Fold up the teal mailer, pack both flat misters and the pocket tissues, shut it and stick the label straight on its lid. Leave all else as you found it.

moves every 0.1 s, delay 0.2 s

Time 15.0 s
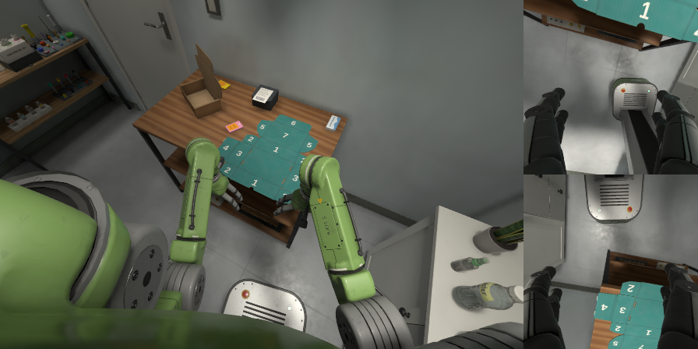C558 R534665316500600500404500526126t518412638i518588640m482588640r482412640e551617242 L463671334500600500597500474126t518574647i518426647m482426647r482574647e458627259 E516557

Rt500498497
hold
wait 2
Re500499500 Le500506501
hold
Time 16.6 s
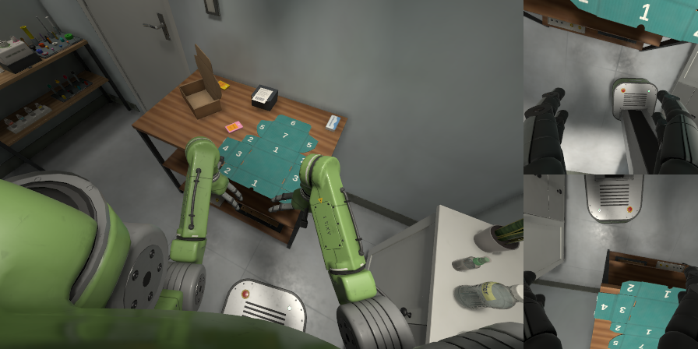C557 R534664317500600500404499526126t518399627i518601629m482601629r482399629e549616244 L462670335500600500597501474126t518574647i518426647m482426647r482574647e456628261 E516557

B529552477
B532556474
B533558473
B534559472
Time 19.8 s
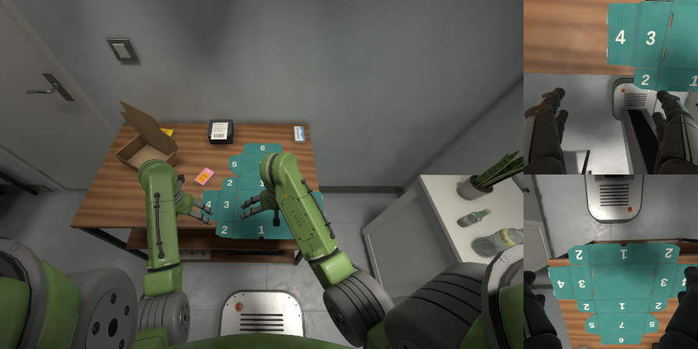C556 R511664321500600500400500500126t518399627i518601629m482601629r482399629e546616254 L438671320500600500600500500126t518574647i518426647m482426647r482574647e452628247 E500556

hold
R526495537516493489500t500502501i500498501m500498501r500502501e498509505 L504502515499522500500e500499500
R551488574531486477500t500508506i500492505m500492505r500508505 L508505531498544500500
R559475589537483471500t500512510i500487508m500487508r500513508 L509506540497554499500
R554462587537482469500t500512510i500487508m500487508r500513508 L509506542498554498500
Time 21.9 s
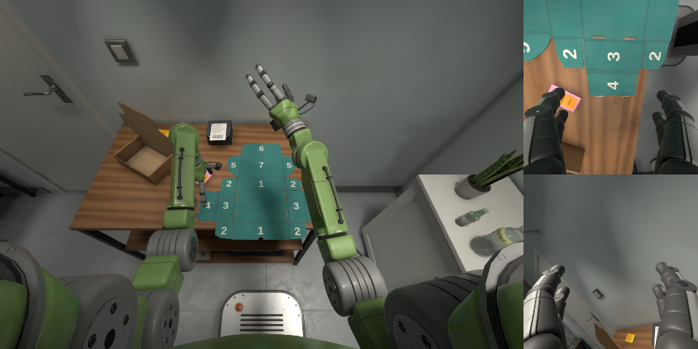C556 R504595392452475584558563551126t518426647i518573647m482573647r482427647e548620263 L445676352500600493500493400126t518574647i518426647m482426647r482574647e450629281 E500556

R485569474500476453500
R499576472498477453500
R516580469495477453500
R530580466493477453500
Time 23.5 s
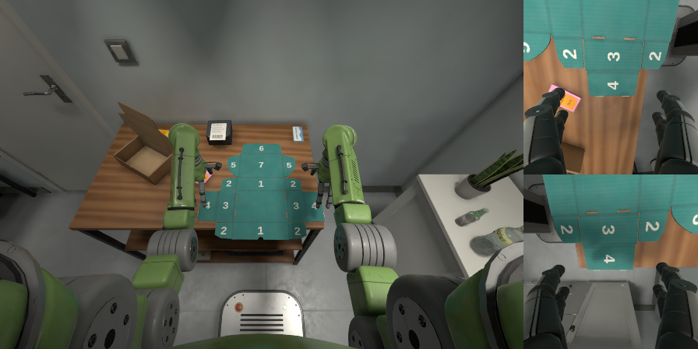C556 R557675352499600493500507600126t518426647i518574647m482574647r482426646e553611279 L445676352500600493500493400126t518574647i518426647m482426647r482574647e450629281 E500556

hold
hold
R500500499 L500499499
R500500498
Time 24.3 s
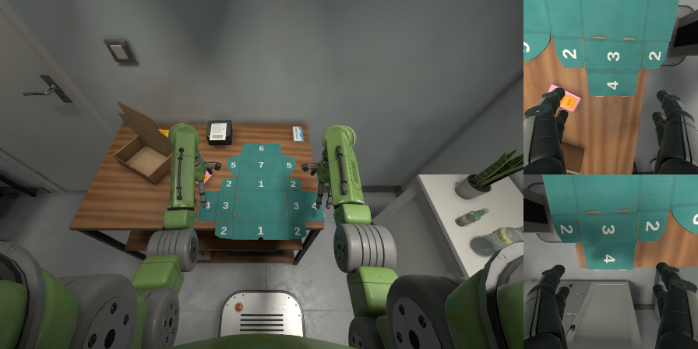C556 R557675352500600493501507600126t518426647i518574647m482574647r482426646e553611278 L445675352500600493500493400126t518574647i518426647m482426647r482574647e450629281 E500556

R500501499e500503502 L500501499e500503502
R500508499e500508502 L500507500e500509502
R500516499e500515502 L500516500e500516501
R500523499e500521502 L500523499e500520500
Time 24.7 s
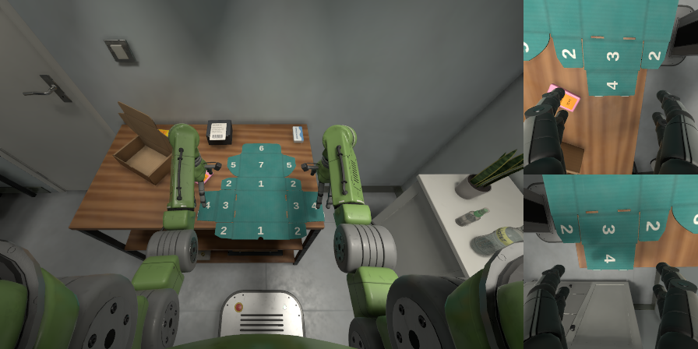C556 R557675352500600493500507600126t518426647i518574647m482574647r482426646e553611279 L445675352500600493500493400126t518574647i518426647m482426647r482574647e450629281 E500556

R500525499e500523502 L500525499e500522500
R500523499e500522502 L500522499e500522500
R500520499e500521502 L500520499e500522501
R500520499e500522502 L500521499e500522501
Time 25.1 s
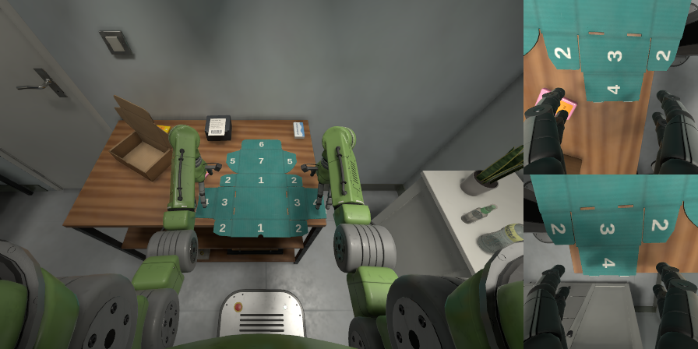C556 R557677352500600493501507600126t518426647i518574647m482574647r482426646e553610279 L445676352500600493500493400126t518574647i518426647m482426647r482574647e450628281 E500556

R500520499e500522502 L500521499e500522501
R500518499e500521502 L500518499e500520501
R500512499e500517502 L500511499e500516501
L500504499
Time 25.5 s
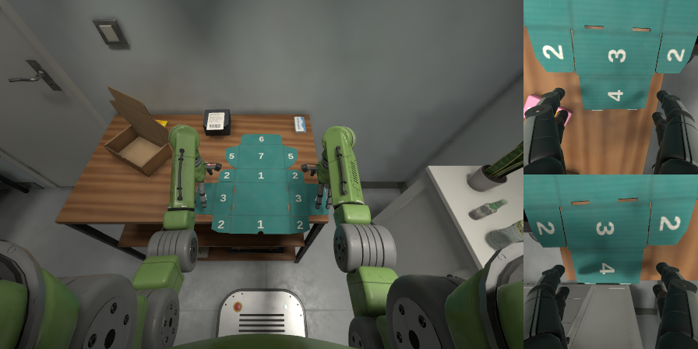C556 R557676352500600493501507600126t518426647i518574647m482574647r482426646e553610279 L445676352500600493500493400126t518574647i518426647m482426647r482574647e450628281 E500556

hold
hold
hold
hold
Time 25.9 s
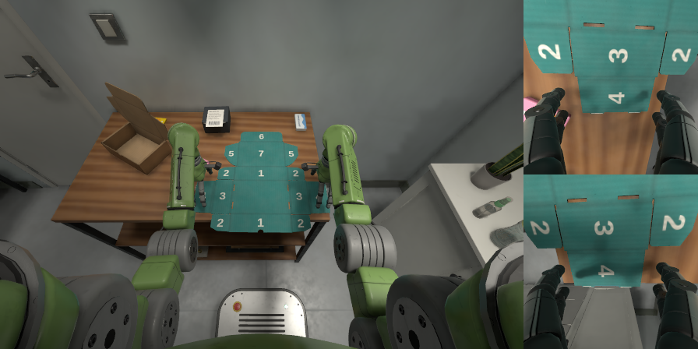C556 R557675352500600493500507600126t518426647i518574647m482574647r482426646e553611279 L445675352500600493500493400126t518574647i518426647m482426647r482574647e450629281 E500556

R499508500 L500509499
R498516500500499500500 L499517498
R497518500 L499519498
R497515499 L501515498
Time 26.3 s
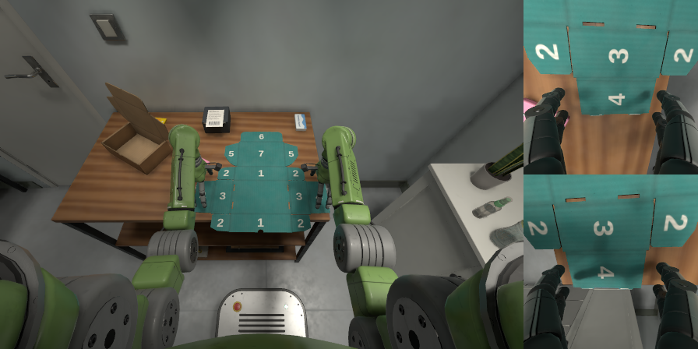C556 R556677352500600493500507600126t518426647i518574647m482574647r482426646e553612279 L445677352500600493500493400126t518574647i518426647m482426647r482574647e450630281 E500556

R495511497 L505510497
R493507493 L508506493
R492504481 L508504480500499500500
R493503469 L507503468
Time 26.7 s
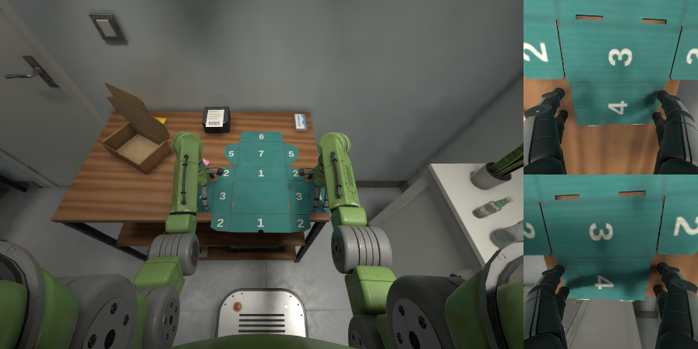C556 R555683352500600494500506600126t518426647i518574646m482574646r482426646e553614279 L446683352500600493500493400126t518574647i518425646m482425646r482574647e450632280 E500556

R496502463 L505503462i500503501m500503501
R499502465498499500500i500496502m500496502 L502502464i500505502m500504502
R502500479 L499500478m500505502
R504497494i500495502m500495502 L496497494i500505502
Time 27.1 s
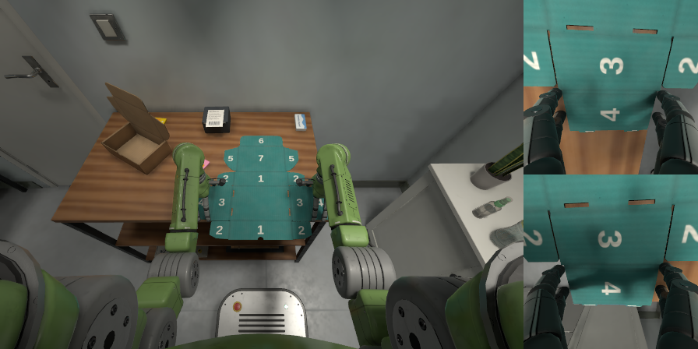C556 R553683341500600495500505600126t518426647i518577645m482577645r482426646e552616269 L448683340500600495501495400126t518574647i518423645m482423645r482574647e451635270 E500556

R505489503i500495502m500495502 L495489502i500505502m500504502
R504482503i500496502e501496505 L496482503499500500500
R502484501i500500501m500501500 L498485500i500499500m500499500
Ri500502499 L499493498
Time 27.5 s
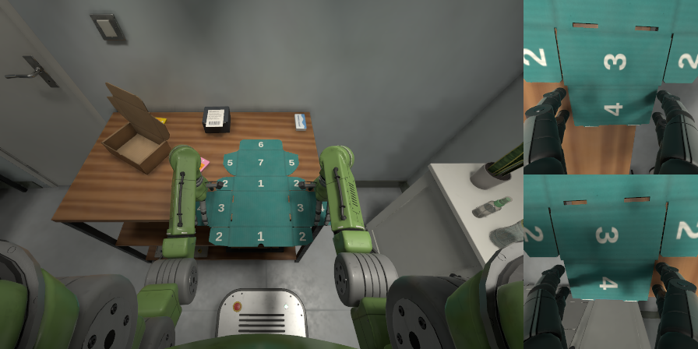C556 R554680338500600493499507600126t518426647i518573647m482572647r482426646e552615265 L447680338500600493501493400126t518574647i518428647m482428647r482574647e451635266 E500556

Li500498499m500498499
Lm500499499
hold
hold
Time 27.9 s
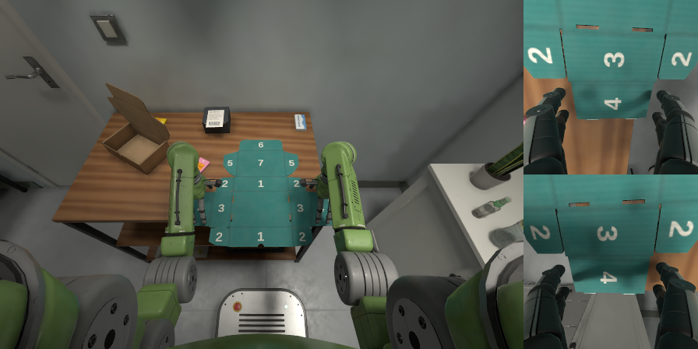C556 R555678339500600493499507600126t518426647i518574647m482574647r482426646e552615266 L446678338500600493501493400126t518574647i518427647m482426647r482574647e451633267 E500556

L500500500
R500500499
hold
hold
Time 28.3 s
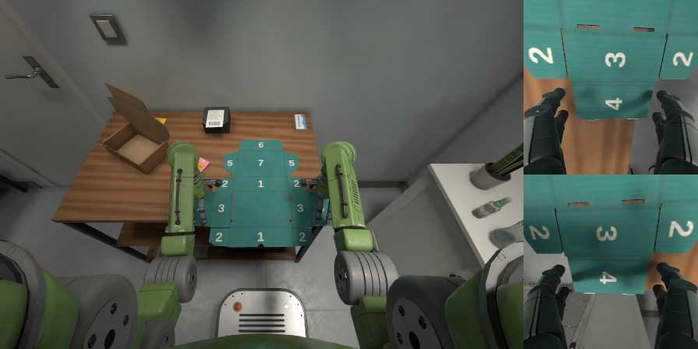C556 R555678339500600493499507600126t518426647i518574646m482574647r482426646e552615266 L446678338500600493501493400126t518574647i518426647m482426647r482574647e451633267 E500556

R500499500
hold
R500492502500490500500t500505500i500494500m500495500r500506500 L506494498503509499500t500494500i500506500m500506500r500494500
R500478507500471502500t500511500i500488500m500489500r500512500 L515485494507525498500t500489500i500511500m500511500r500489500
R499468513501457503500t500511500i500488500m500489500r500512500 L525482488510537498500t500489500i500512500m500512500r500488500
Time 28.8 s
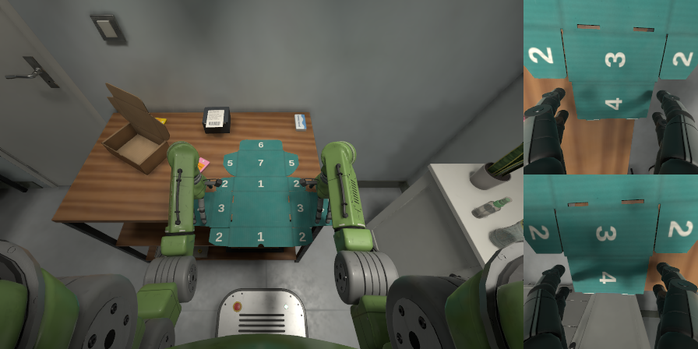C556 R555678339500600493499507600126t518426647i518574646m482574647r482426646e552615266 L446678338500600493501493400126t518574647i518426647m482426647r482574647e451633267 E500556

R498468517501452504500t500509500i500489500m500490500r500511500 L532488482512541498500t500491500i500511500m500511500r500489500
R496473521500452503500t500506500i500488500m500490500r500511500 L535496479512542500500t500494500i500511500m500511500r500489500
R493479527500452503500t500505500i500488500m500490500r500511500 L537501478512542502500t500495500i500511500m500511500r500489500
R491485532500452503500t500506499i500488500m500490499r500511500 L538503478512541503500t500495500i500511500m500511500r500489500
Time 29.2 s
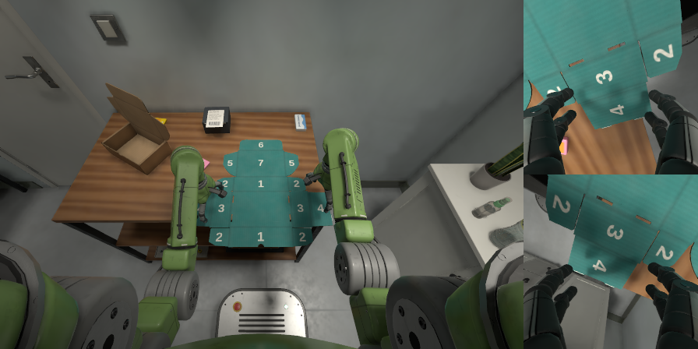C556 R554668344500600494449506586105t518439647i518560647m482561647r482440647e552612271 L456673334502600506457506410105t518561647i518440647m482440647r482560647e453636258 E500556

R490488534500452503500t500507499i500495500m500490499r500510500e497499536 L538504477512541504500t500493500i500511500m500511500r500489500e498505479
R489488535501452503500t500508500i500495500m500496500r500505500 L537503476513541506500t500492500i500512500m500511500r500489500
R489488535501452503500t500508500i500496500m500495500r500504500 L537503475515540508500t500491500i500512500m500512500r500489500
R489487535501452503500t500499500i500498500m500498500 L536503477515538509500t500491500i500512500m500512500r500488500
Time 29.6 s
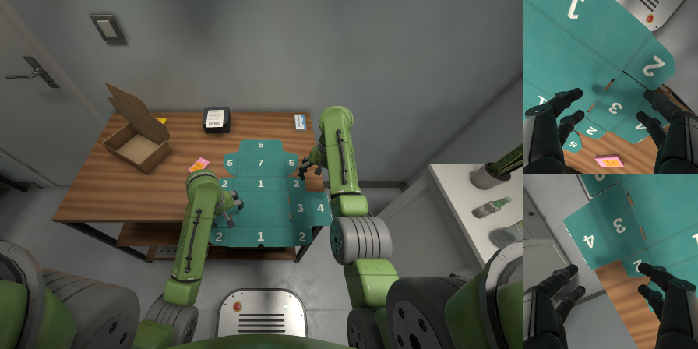C556 R551660357500600493406503533084t518447646i518547647m482549647r482453647e551609285 L471673326505598521414515452084t518554647i518453647m482453647r482547647e452641243 E500556

R489489534501452503500t500505500i500487499m500485499r500514499 L533506479513535509500t500491500i500511500m500512500r500488500
R489489535501452503500t500501500i500499500m500498500r500501500 L526511483510528508500t500492500i500505500m500505500r500495500
R489489535501452503500t500505500 L517517488507519506500t500490500i500505500m500505500r500495500
R489489535501452503500t500503500r500494500 L509520493504510503500t500488500
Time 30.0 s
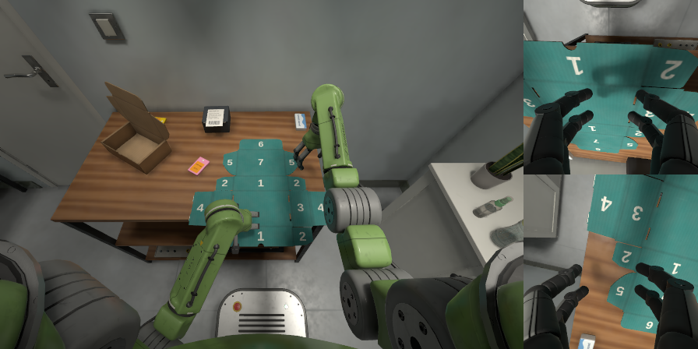C556 R546655372500600493407498465074t518452647i518542647m482542647r482459647e549605300 L487674317509593537400507507059t518542647i518467647m482467647r482533647e445642231 E500556

R489489535501452503500 L504520496t500493498i500513497m500513497r500487497
R490488534502452503500 L501519497t500498500i500501500m500501500r500499500
R490488534502452503500 L500518498t500497500m500498500
R492499527502462503500 L500513499
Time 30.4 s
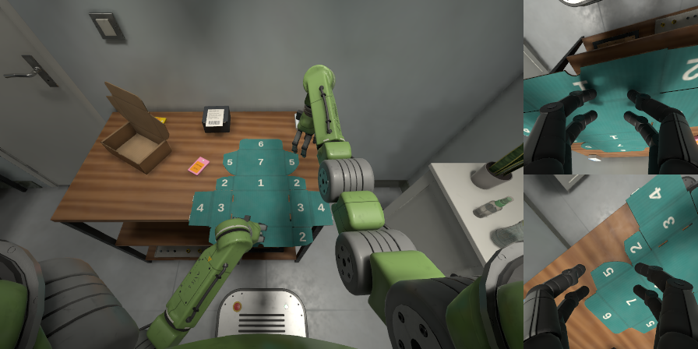C556 R542651386501600493451494413070t518457647i518543647m482543647r482458647e546598314 L492681314510590542403499525040t518530647i518474646m482474646r482526646e440642228 E500556

R496515514501481501500 L500506499r500502500
R500529503501495500500 L500502499
R501532499
R501529496 Lt500501500r500502501
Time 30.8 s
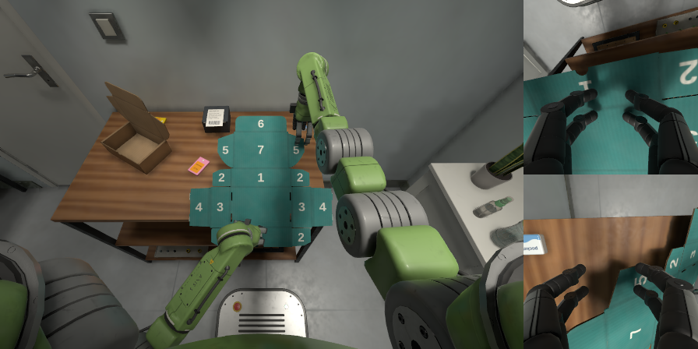C556 R538651397500600493501493400070t518457647i518543647m482543647r482457647e545588324 L492686314510590542403500525039t518528647i518473647m482472646r482527646e439642227 E500556

R501524493 Lr500503501
R500520488
R500514484
R500510481 Lr500504501
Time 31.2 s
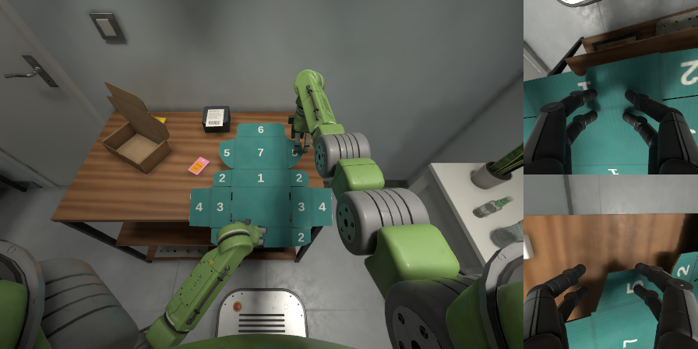C556 R538662396500600494501494400070t518457647i518543647m482543647r482457647e545592323 L491686314510590542403499525039t518527646i518473647m482472646r482527646e439642227 E500556

R500506480
R500504484 L500498506503500499500
R499503490r500506500 L500490515509501497500
Rr500508500 L500484526515501495500t500501501
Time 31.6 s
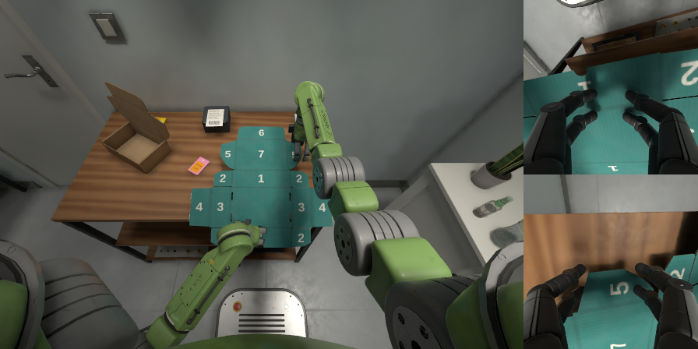C556 R539666390500600495501495400070t518457647i518543647m482542646r482452646e545605316 L491686314510590542403499525039t518528646i518473647m482472646r482527646e439642227 E500556

Rr500509500 L498482533519500494500t500502501r500499500
Rr500509500 L498485536522500493500r500498500
Rr500508500 L498493536523500493500t500504502
L498501529520500495500
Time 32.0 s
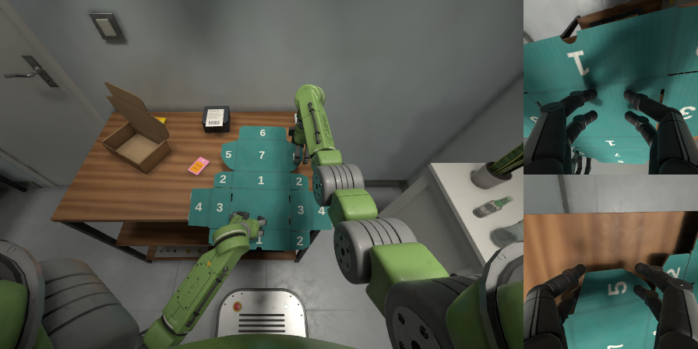C556 R539667388500600495501495400070t518457647i518543647m482543646r482454646e545607314 L491680323514581557403499525037t519526646i518472647m482472646r482530647e439642225 E500556

Rr500505501 L499509518517500496500t500505502
R500496498501500500500r500503501 L499513508511500497500
R500489496503500500500 L499515502505501498500
R500481491504500500500r500501500 L499515500
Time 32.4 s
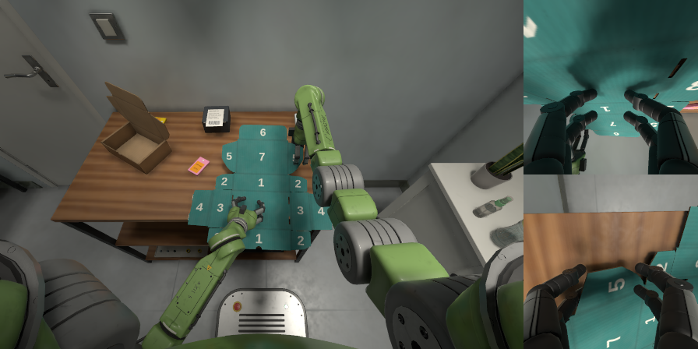C556 R538667387500600494501494400070t518457647i518543647m482543647r482460646e545607314 L491678336519561577403499524038t518527647i518473647m482472646r482528647e438642222 E500556

R500473484505499500500r500499500e501517479 Lt501502500i500498501
R500467475507499500500r500499499e501521473 L498515500499499501500
R500464466508500500500r500498499e501518464 Li500496502e500500501
R500465458508500500500e502510456 Lt502500500i500496503e501502501
